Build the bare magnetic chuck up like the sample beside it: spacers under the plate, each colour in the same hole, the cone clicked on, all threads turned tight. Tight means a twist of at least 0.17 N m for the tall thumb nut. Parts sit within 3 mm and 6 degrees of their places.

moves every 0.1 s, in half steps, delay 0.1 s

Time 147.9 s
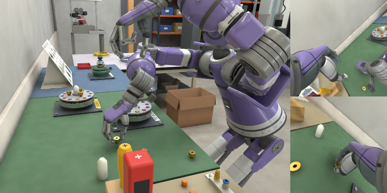C520 R477602420500600500411499454015t515531624i524562625m507560625r490540563e503541507 L492525404500600500599500510044t515483624i524423626m506424625r490460566e570520378

R505450573500478500500t501512497r500500497e484468593
R507466586502474498500t501514496i499493498m500494498e485484601
R505470591502474498500t501516495r500501497e492486610
R506472594500474498500t501517495i499492497m500493497r500501497
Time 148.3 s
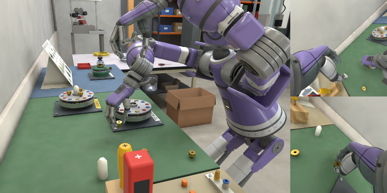C520 R478592434499600500419499442015t515530624i523561625m506559625r490541559e500535524 L492525404500600500599500510044t515483624i524423626m506424625r490460566e570520378

R506474594500472498500
R506472594500472498500r500501498
R506472594500472498500
R507476592500474498500
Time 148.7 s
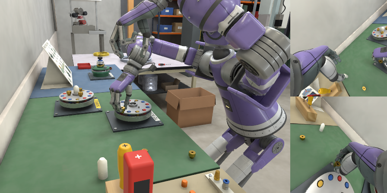C520 R479586454500600500431499427014t515531624i524561625m506559625r490542556e501533548 L492525404500600500599500510044t515483624i524423626m506424625r490460566e570520378

R504494579502478500500
R504512561502482500500e523510561
R502514531500490498500t502513496i499493498m500494497r500501500e512508532
R501506510500496498500t501510497i499494498m500495498
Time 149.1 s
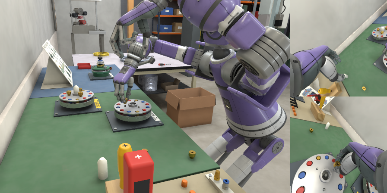C520 R481584471499600500444499417014t515531624i524561625m506559625r490542556e506536566 L492525404500600500599500510044t515483624i524424626m506424625r490460566e570520378

hold
R500500500t501511497
hold
hold
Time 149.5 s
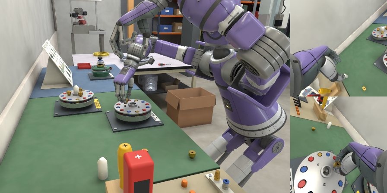C520 R481585472500600500446500416015t515530624i524561625m506559625r490543556e507536567 L492525404500600500599500510044t515483624i524424626m506424625r490460566e570520378

hold
R498502500
R496506500
R496510500
R498510500
R500510502
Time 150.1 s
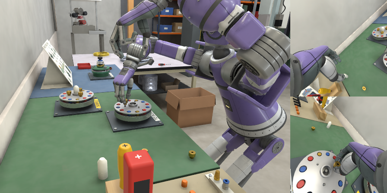C520 R480586472500600500446500416015t515530624i524561625m506559625r490543556e506537567 L492525404500600500599500510044t515483624i524423626m506424625r490460566e570520378

R500508502
hold
Rt501512497i498493498
Rt501511497
hold
R500500502500502500500
R500500502500516500500
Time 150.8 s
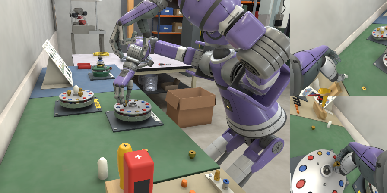C520 R480588472500600500446500416015t515531624i523561625m506559625r490543556e506538567 L492525404500600500599500510044t515483624i524423626m506424625r490460566e570520378

R500500502500534500500t501512497
R502502500502564500500t501513496i499492497m500494497
R502502500502590500500t501510497i499493498m500495498e486468452
R502500500500604500500t501511497m500494498
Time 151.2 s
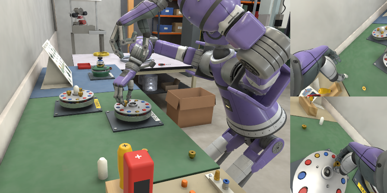C520 R480588472500600500432500427014t515531624i523562625m506559625r490543556e506536564 L492525404500600500599500510044t515483624i524423626m506424625r490460566e570520378

R502500500500606500500t502513496i499492497m499494497
R502500500502608500500t502515496i499491497m499493497
R502500500502608500500t502516495m499492496
R502500498502610500500m500493497e499468391
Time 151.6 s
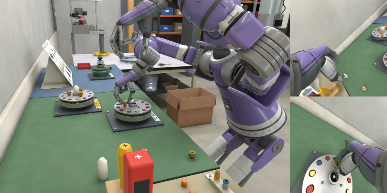C520 R480588472501600499400501494014t515531624i524561625m506559625r490543556e502530547 L492525404500600500599500510044t515483624i524423626m506424625r490460566e570520378

R502500498502608500500t503516495e515448395
R502500498502610500500e523450396
R500498498502610500500
R500500498502608500500e511504431
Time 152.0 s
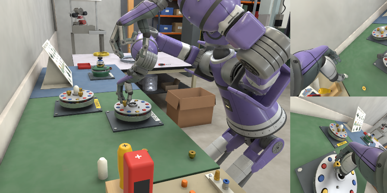C520 R481588472500600499434500576014t514531624i524561625m507558624r490543556e504522526 L492525404500600500599500510044t515483624i524423626m506424625r490460566e570520378

R500500498500608500500e510508439
R500498498500608500500
R498498498500610500500
R498500498500608500500e496530481
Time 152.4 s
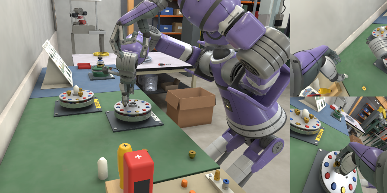C520 R481588472499600500509500600014t514531624i524561625m507558625r490543556e505525513 L492525404500600500599500510044t515483624i524423626m506424625r490460566e570520378

R498500498498610500500
R498498500498608500500
R498500500498608500500
R498500500498612500500
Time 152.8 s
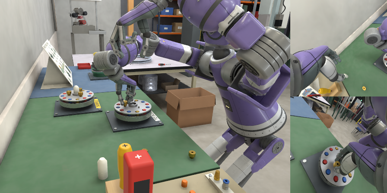C520 R481588472499600500577500563014t514531624i524561625m507559625r490543556e503531512 L492525404500600500599500510044t515483624i524424626m506424625r490460566e570520378

R498498502498612500500
R498498502498608500500
R498500502498610500500t505516495i498491497
R498498502498612500500e509472608
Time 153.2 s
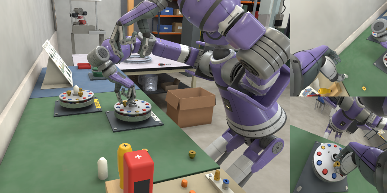C520 R481588472499600501599501488014t514531624i524561625m507559625r490543556e500531526 L492525404500600500599500510044t515483624i524424626m506424625r490460566e570520378

R498498502496610500500
R498500504496610500500e523474606
R500500504498608500500e526490602
R500500504498608502500e530482582
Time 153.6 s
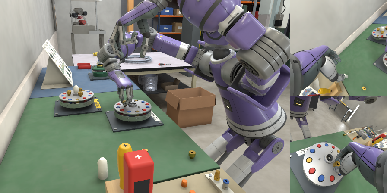C520 R480588472500600501566501425014t515531624i524561625m507559625r490543556e503526548 L492525404500600500599499510044t515483624i524423626m506424625r490460566e570520378

R502498502498606502500
R502498502496568501500
R502498502496526500500
hold
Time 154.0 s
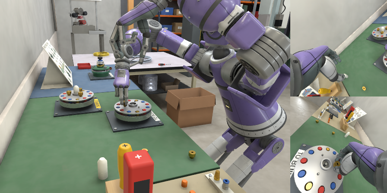C520 R480588472500600501494501400014t515531624i524561625m507559625r490543556e510518559 L492525404500600500599500510044t515483624i524423626m506424625r490460566e570520378

hold
R504496500500494502500t503512497i498492498m499494498
R504496500500486502500t501505499i499497499m500498499e493522509
R504494500500476500500t500499500i501500500m500501500
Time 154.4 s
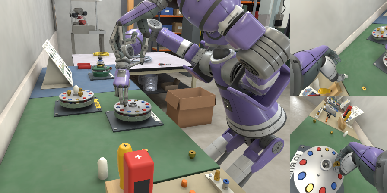C520 R480588472501600500492500400014t515531624i524561625m506559625r490543556e510518559 L492525404501600500599499510044t515483624i524424626m506424625r490460566e570520378

R504492500500464500500t500499500i501501500
R504492499500438500500t500498500i500501500m500501500
R500496500500416500500t500498500i499502500m500501500
R500500500498404500500t500495500i500505500m500505499r500499501
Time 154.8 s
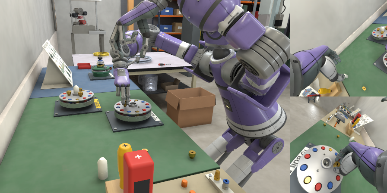C520 R480587472500600501514501401018t515530624i525563625m506562626r490543556e506525558 L492525404500600500599500510044t515483624i524423626m506424625r490460566e570520378

R500500500498402500500i500504500m500507499r500498505
R500500500500404500500t500498500r500499505
R500500500502404500500m500502500r500499505
R500502498502406500500r500499505e493506398
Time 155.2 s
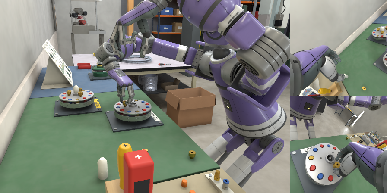C520 R480587472500600499575500434027t515525624i524567625m506568625r490542559e500534543 L492525404500600500599500510044t515483624i524423626m506424625r490460566e570520378

R500502498502404500500r500499505
R500500500502402502500
R500500500502410502500
R500504500502442502500
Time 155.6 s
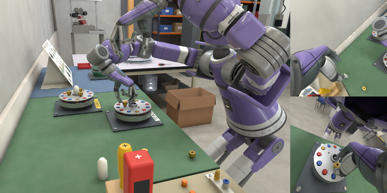C520 R481587472500600499600500507027t515526624i524568625m506568625r490541565e500536524 L492525404500600500599500510044t515483624i524424626m506424625r490460566e570520378

R498510500
R498510502
R500508500
Ri500501500
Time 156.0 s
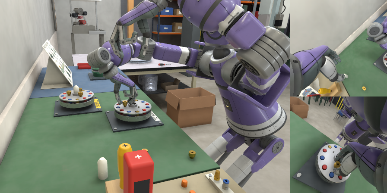C520 R480588472500600499595500532027t515526624i524568625m506568625r490541566e500537518 L492525404500600500599500510044t515483624i524423626m506424625r490460566e570520378

hold
R498504500
R498504500500500500500
Ri500502500
hold
